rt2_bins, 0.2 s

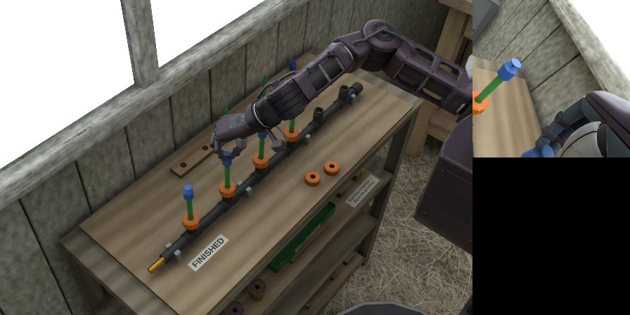R 486 235 1088, 16 0 -99, 74 66 12, 7, tips 13 27 104, 20 45 105, 5 48 107, -9 36 47, -18 35 43. Base. Camera -67 816 1960, 45 -50 -74, -74 -67 1

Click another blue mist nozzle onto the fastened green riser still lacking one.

0 127 128 123 128 128 128 255 128 129 128 128 127 128 128 128 128 128 128 128 128 128 128 128 128 128
